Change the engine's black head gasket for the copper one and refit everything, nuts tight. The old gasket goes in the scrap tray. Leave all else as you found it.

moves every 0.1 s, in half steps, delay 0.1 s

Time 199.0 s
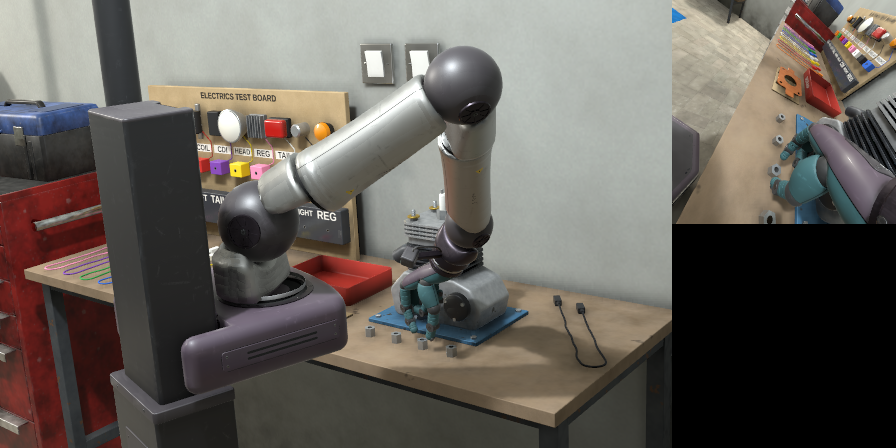C516 R521657633500600500443500582016t515525625i515569625m506543574r491540566l479539559e532543551

R498492501
hold
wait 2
Rt500496501i499505501
Rt500486502i499517502
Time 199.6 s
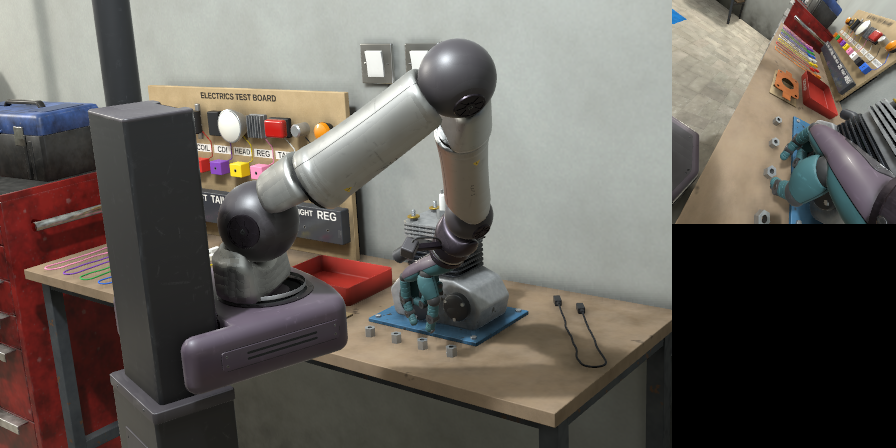C516 R521655633499600500443500582016t515525625i515569625m506543574r491540566l479539559e530542551

Rt500473501i499525501
Rt501471498i500526498
Rt501479497i501520496
Rt500487497
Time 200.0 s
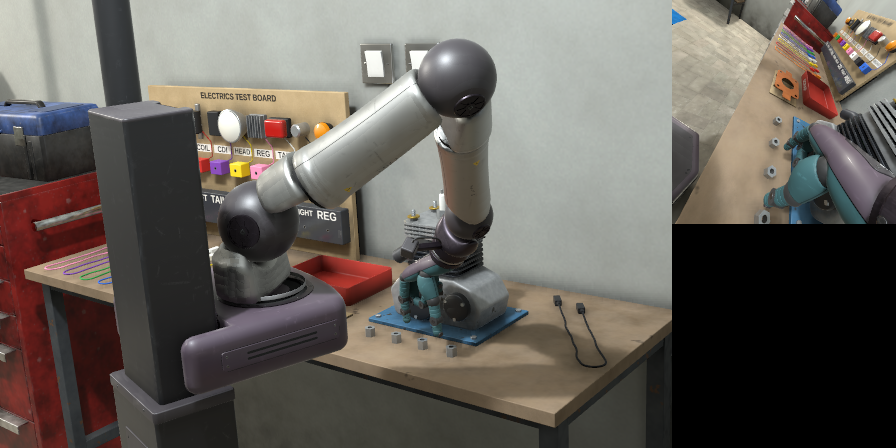C516 R521655633499600500443500582053t515501626i514594627m506543574r491540566l479539559e530542551

Ri501505499
Ri500501500
Ri500501500
R498496499t500505501i500490501
